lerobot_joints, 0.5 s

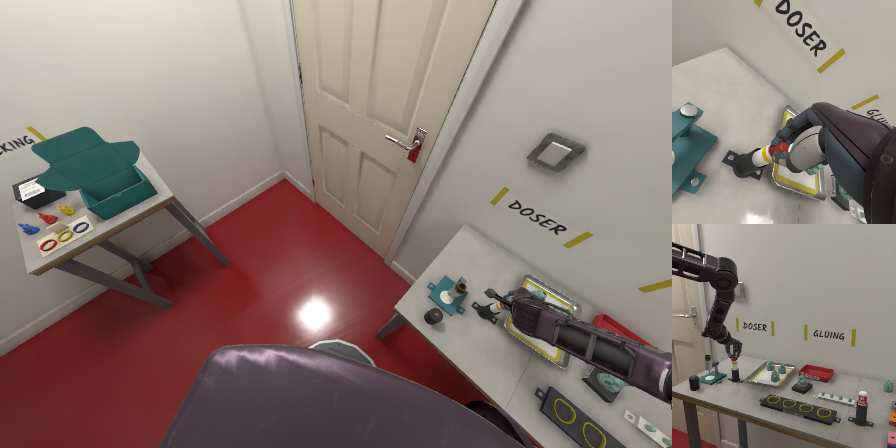R joints 56 66 -111 93 8 -48 119, 419 -400 117, 3 -5 -100, 82 -57 5, 4, tips 10 29 104, 20 44 105, 6 48 105, -8 36 47, -19 35 42. Torso joints 878. Base. Camera 117 18 786, 52 17 -84, 30 -95 0
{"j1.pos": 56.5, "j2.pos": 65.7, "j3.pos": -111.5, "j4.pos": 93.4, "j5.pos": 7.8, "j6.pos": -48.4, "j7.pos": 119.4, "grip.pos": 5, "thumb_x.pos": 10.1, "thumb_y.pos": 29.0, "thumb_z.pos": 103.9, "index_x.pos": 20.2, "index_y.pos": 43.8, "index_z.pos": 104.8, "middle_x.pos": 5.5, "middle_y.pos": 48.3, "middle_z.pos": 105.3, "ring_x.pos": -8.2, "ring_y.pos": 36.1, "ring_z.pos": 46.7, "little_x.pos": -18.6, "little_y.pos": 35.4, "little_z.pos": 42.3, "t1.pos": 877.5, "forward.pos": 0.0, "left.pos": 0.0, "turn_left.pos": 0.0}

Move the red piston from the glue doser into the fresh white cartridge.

{"j1.pos": 55.8, "j2.pos": 65.1, "j3.pos": -111.3, "j4.pos": 92.2, "j5.pos": 7.6, "j6.pos": -47.7, "j7.pos": 119.8, "grip.pos": 0, "thumb_x.pos": 16.1, "thumb_y.pos": 49.0, "thumb_z.pos": 95.9, "index_x.pos": 17.8, "index_y.pos": 35.0, "index_z.pos": 101.2, "middle_x.pos": 4.5, "middle_y.pos": 35.3, "middle_z.pos": 98.3, "ring_x.pos": -8.3, "ring_y.pos": 36.2, "ring_z.pos": 46.7, "little_x.pos": -18.3, "little_y.pos": 35.4, "little_z.pos": 42.2, "t1.pos": 877.3, "forward.pos": 0.0, "left.pos": 0.0, "turn_left.pos": 0.0}
